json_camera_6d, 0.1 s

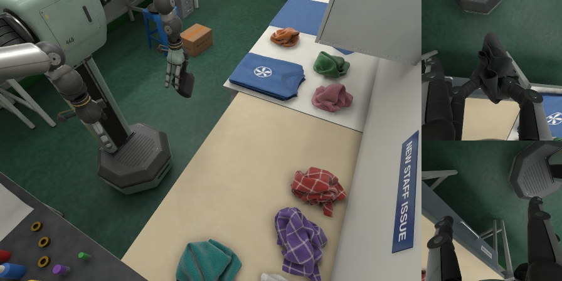R -406 -35 847, 6 60 80, -51 -67 54, 126, tips 0 -76 145, 23 71 150, 0 74 146, -23 74 147. L -136 -299 1037, 4 58 81, 45 -74 50, 2, tips 0 14 143, 23 -87 142, 0 -6 142, -23 -78 145. Base. Camera 1592, -4 -59 -81
{"right": {"position": [-0.406, -0.035, 0.847], "rotation": [-0.858, 0.442, -0.262, -0.510, -0.670, 0.540], "gripper": 0.126, "thumb": [0.000, -0.076, 0.145], "index": [0.023, 0.071, 0.150], "middle": [0.000, 0.074, 0.146], "ring": [-0.023, 0.074, 0.147]}, "left": {"position": [-0.136, -0.299, 1.037], "rotation": [-0.891, -0.346, 0.295, 0.452, -0.737, 0.502], "gripper": 0.002, "thumb": [0.000, 0.014, 0.143], "index": [0.023, -0.087, 0.142], "middle": [0.000, -0.006, 0.142], "ring": [-0.023, -0.078, 0.145]}, "base": [0.000, 0.000, 0.000]}

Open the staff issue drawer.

{"right": {"position": [-0.406, -0.035, 0.847], "rotation": [-0.858, 0.442, -0.262, -0.510, -0.669, 0.540], "gripper": 0.126, "thumb": [0.000, -0.076, 0.145], "index": [0.023, 0.076, 0.147], "middle": [0.000, 0.074, 0.146], "ring": [-0.023, 0.074, 0.147]}, "left": {"position": [-0.136, -0.300, 1.037], "rotation": [-0.891, -0.345, 0.295, 0.452, -0.737, 0.502], "gripper": 0.000, "thumb": [0.000, -0.006, 0.133], "index": [0.023, -0.089, 0.139], "middle": [0.000, 0.018, 0.128], "ring": [-0.023, -0.078, 0.145]}, "base": [0.000, 0.000, 0.000]}
